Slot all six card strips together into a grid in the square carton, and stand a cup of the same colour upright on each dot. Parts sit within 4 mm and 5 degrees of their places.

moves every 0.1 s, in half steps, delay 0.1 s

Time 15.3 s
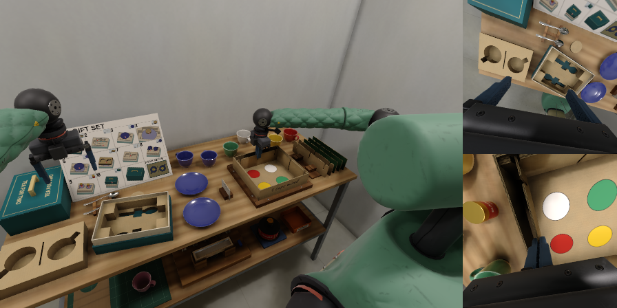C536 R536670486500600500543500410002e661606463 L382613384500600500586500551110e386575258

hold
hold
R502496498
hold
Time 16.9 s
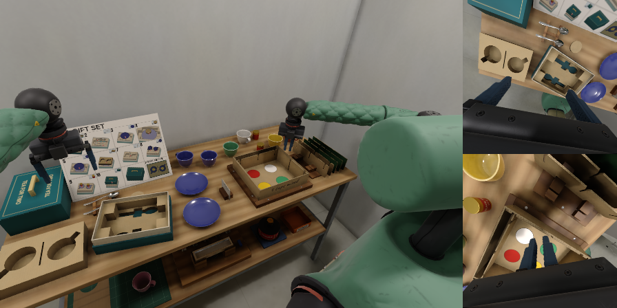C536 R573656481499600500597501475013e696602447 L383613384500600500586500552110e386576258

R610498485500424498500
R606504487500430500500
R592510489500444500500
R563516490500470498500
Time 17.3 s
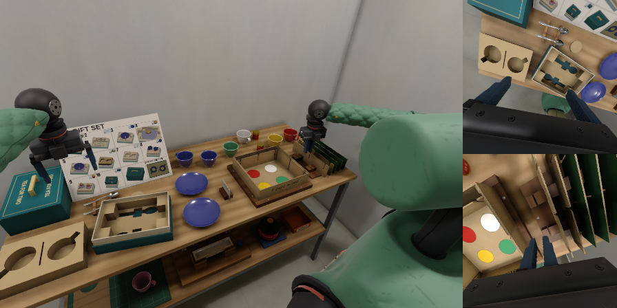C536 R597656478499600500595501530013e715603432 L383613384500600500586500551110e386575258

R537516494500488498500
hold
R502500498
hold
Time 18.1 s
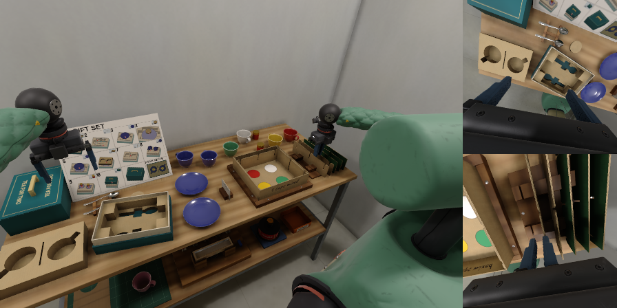C536 R606659477500600500590500543013e722603425 L383613384500600500586500551110e386575258

hold
hold
R500496498
hold
R500498502
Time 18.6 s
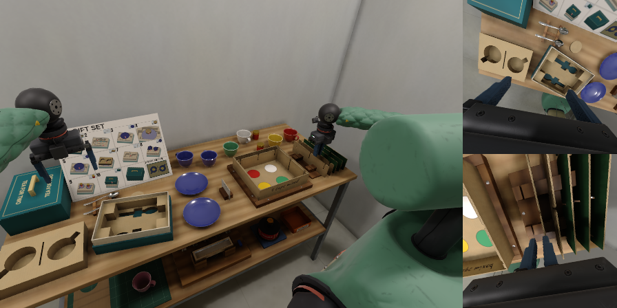C536 R605659477500600500590500543013e721603426 L383613384500600500586500551110e386575258

R496502524
R491508547
R488524557
R489536551
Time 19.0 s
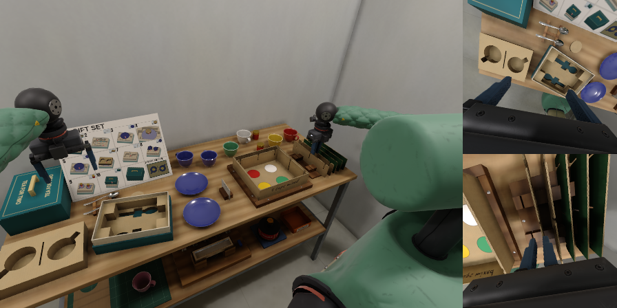C536 R604661484500600500590500543013e719604428 L383613384500600500586500552110e386575258

R493538529
R499530510
R500516498
hold
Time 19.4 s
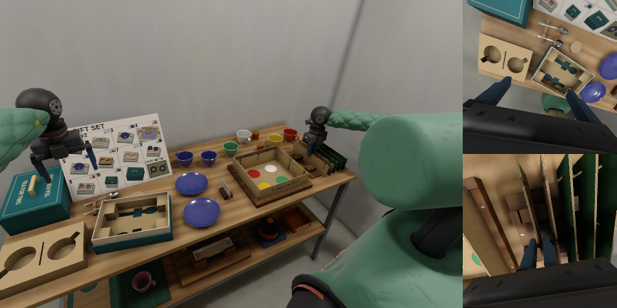C536 R603669490500600500590500543013e715605432 L383613384500600500586500551110e386575258

hold
hold
R502498498500500500487
hold
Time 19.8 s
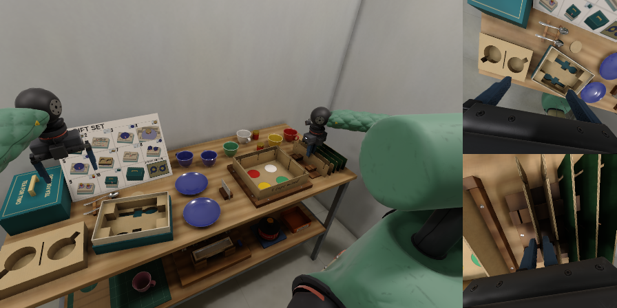C536 R603669490500600500590500543013e715606432 L383613384500600500586500551110e386575258

hold
R500496498
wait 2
R500494498
R500478498
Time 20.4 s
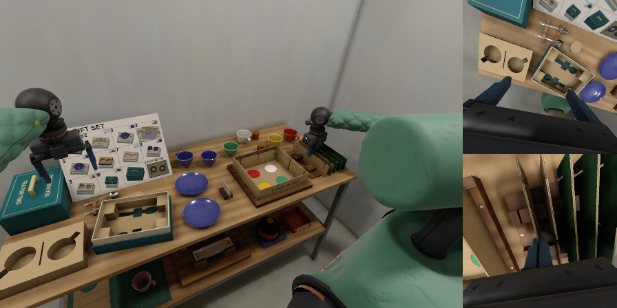C536 R603669490500600500590500543002e715606432 L383613384500600500586500552110e386575258

R500458498e493488509
R500438498
R498420496
R493402491500502500500
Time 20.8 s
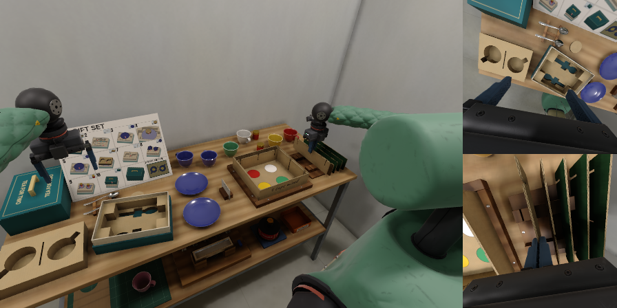C536 R603662490500600500590500543002e716603431 L383613384500600500586500551110e386575258

R484398482500508500500
R464428458500532500500
R446468436498556500500e469486527
R437492427498568500500
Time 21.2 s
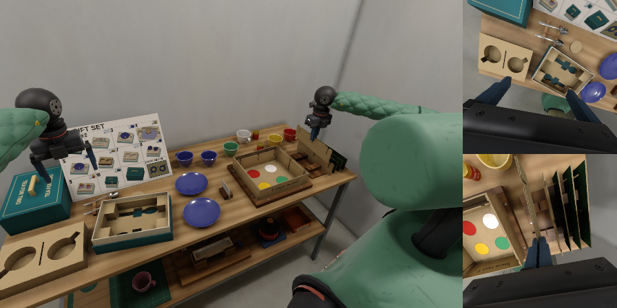C536 R599643485500600501594500533002e714601433 L383613384500600500586500552110e386575258

R435496427500572500500
R437498427500572500500
R437498427500572502500
R437498427500574502500
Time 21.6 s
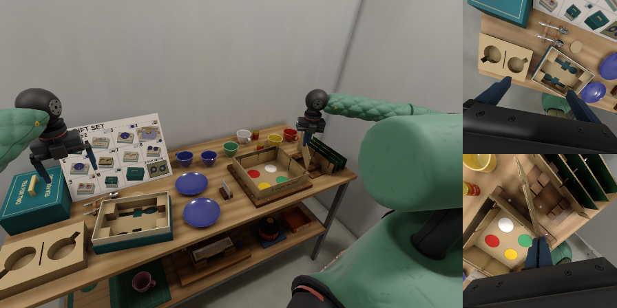C536 R585642470500600501598500482002e707599439 L383613384500600500586500551110e386576258

R437498425498574502500e442492540
R437498425498574500500e439488542
R437498427500572500500e437486542
R437504427500566502500
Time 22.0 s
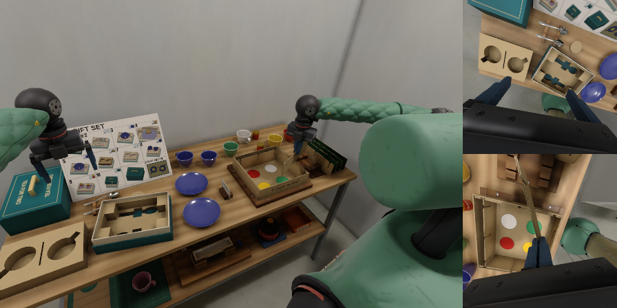C536 R571642455500600500574500433002e697597446 L383613384500600500586500551110e386575258

R441508432500554502500
R461522452500532500500
R480532476
R495524491
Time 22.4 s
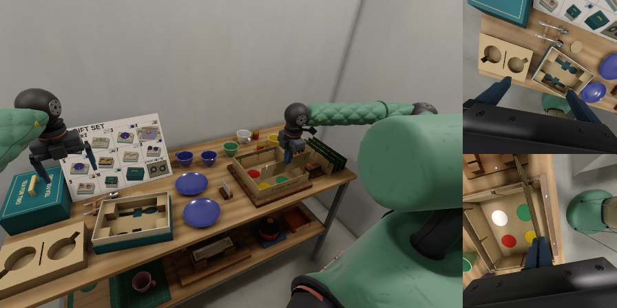C536 R559645441500600501544500410002e684596454 L382613384500600500586500551110e386576258

hold
hold
hold
hold
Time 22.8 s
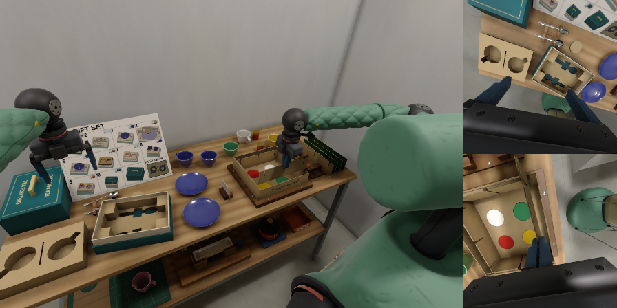C536 R558648440500600500544500410002e683597454 L383613384500600500586500551110e386576258

hold
R504498500
hold
R504498500
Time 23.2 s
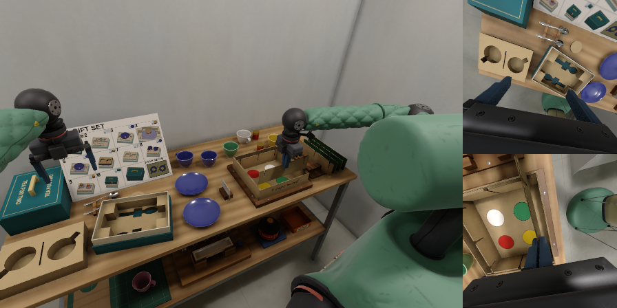C536 R558648440500600500544500410002e683597454 L382613384500600500586500552110e386576258

hold
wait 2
R504508498
R504518498
R504522498
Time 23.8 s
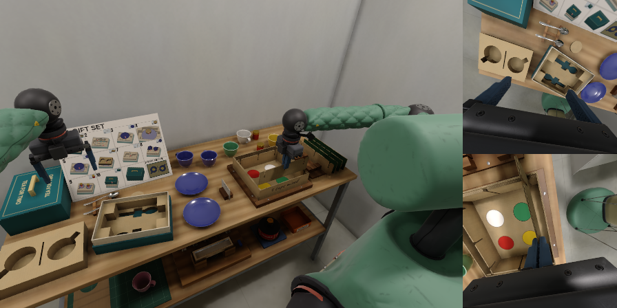C536 R558650440500600500544500410002e683598454 L382613384500600500586500551110e386576258

R502522498
R502522498
R502524498e496508504
R502534498e496510504
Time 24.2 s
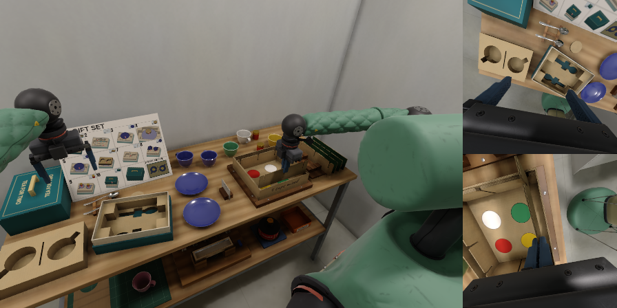C536 R558655440500600500544500410002e683600454 L382613384500600500586500551110e386576258

R502546500
R502552500
R502552498
R502540498
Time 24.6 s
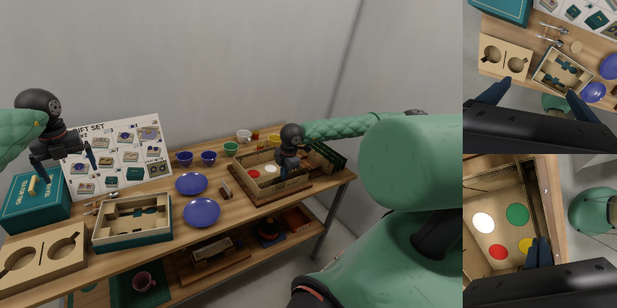C536 R558665440500600500544500410002e683603454 L382613384500600500586500551110e386576258

R502526498
R502512498
hold
hold
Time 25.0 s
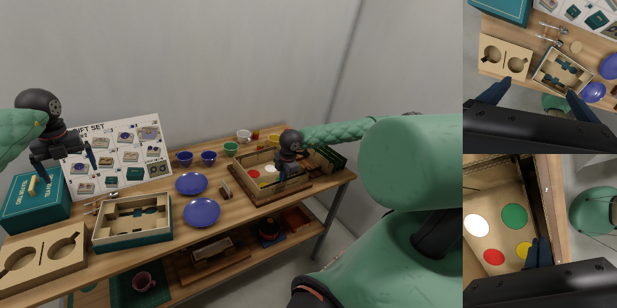C536 R558670440500600500544500410002e683606454 L382613384500600500586500551110e386576258

hold
hold
hold
hold
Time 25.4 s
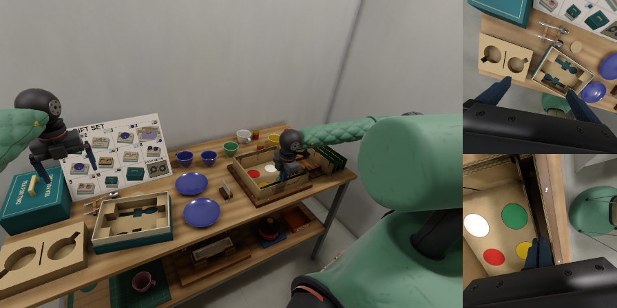C536 R558670440500600500544500410002e683606454 L382613384500600500586500551110e386576258

R502500500500500502511
hold
hold
hold
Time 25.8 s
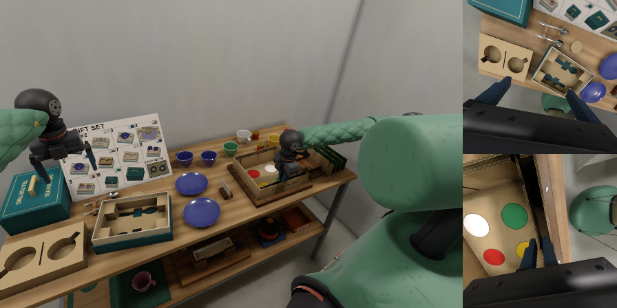C536 R558671440500600500544500410013e684606454 L382613384500600500586500551110e386576258

hold
hold
R502490498
R502468498
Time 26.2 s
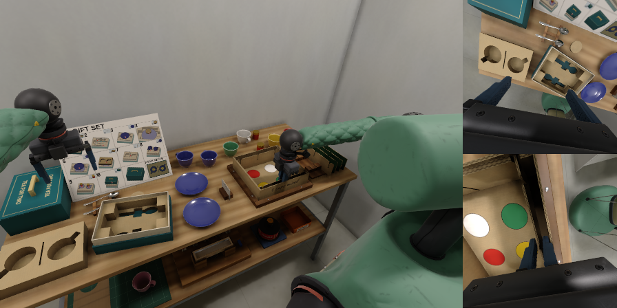C536 R558670440499600500544500410013e684606454 L382613384500600500586500551110e386576258

R510444505500496500500e502476500
R526428519500482500500
R549430533500464500500
R570458547500442500500
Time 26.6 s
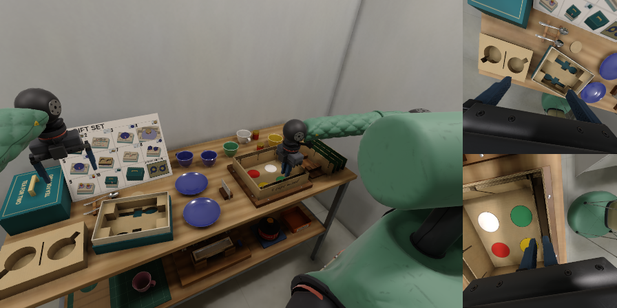C536 R562659443500600500552501414013e687602453 L382613384500600500586500551110e386575258

R583486559500430500500
R588500565500424500500
R590500565500422498500
R586498561500424498500
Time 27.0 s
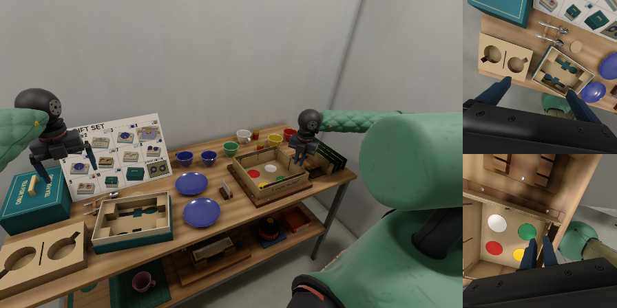C536 R579656456499600500587501451013e703602442 L383613384500600500586500552110e386575258

R586498563502422500500
R586498563502422500500
R584498559500426500500
R584500561500428500500
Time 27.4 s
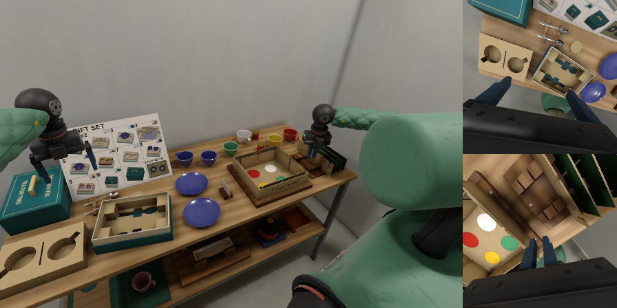C536 R597656469499600500600501505013e716603431 L383613384500600500586500552110e386575258

R578506558502436500500
R560514542502458498500
R536518524500482498500
R515510510
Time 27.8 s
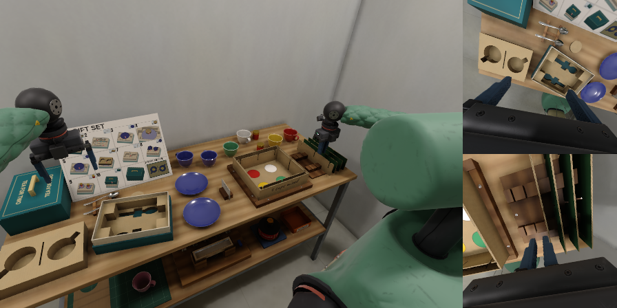C536 R612658480500600500591501542013e724603422 L383613384500600500586500552110e386575258

hold
R500496498502500500500
hold
hold
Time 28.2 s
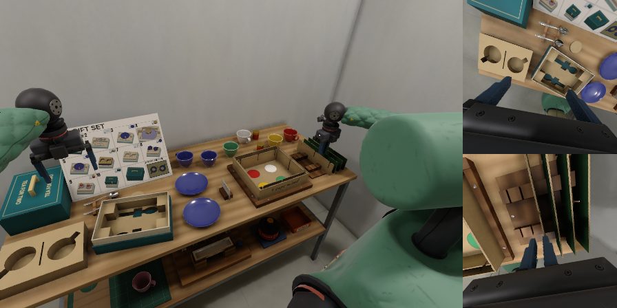C536 R613659481500600500590500543013e725604421 L383613384500600500586500551110e386575258

hold
hold
R498496498
R496496496
hold
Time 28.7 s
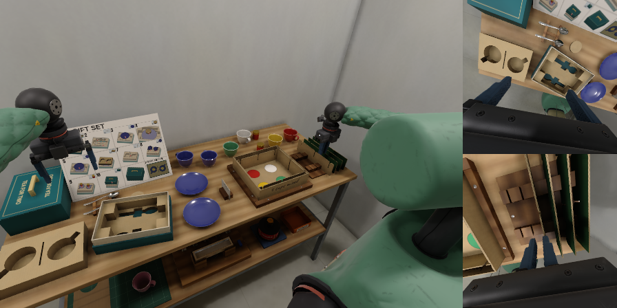C536 R613659481500600500590500543013e725604421 L383613384500600500586500551110e386575258

hold
hold
R496502524
R489510549e468496537 Le499502512
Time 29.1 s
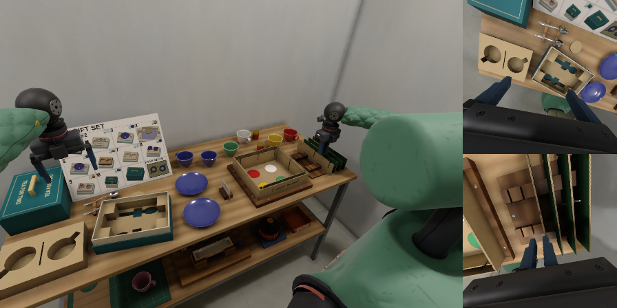C536 R612659481500600500590500543013e725604422 L383613384500600500586500551110e386575258

R486524557
R489534551
R495538530
R501532510
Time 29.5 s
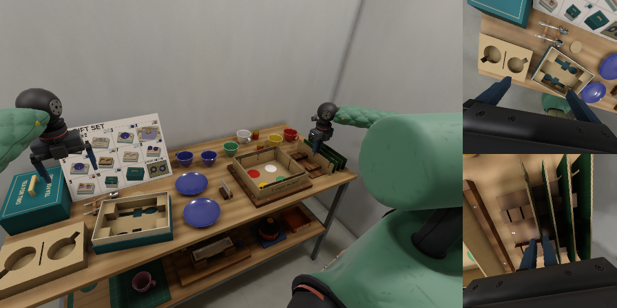C536 R610666493500600500590501543013e719604428 L383613384500600500586500551110e386576259

R502516498
R500502496
hold
R498498498
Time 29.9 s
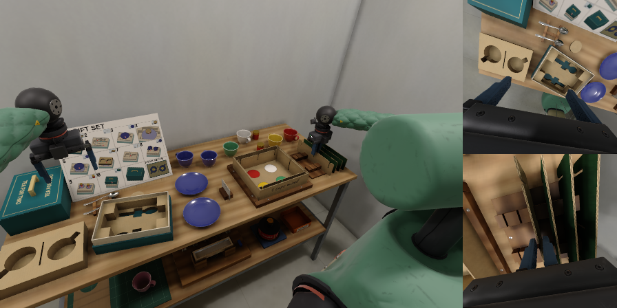C536 R610669493499600500590500543013e719604428 L383613384500600500586500552110e386576258

R500498498500500500487
hold
hold
hold
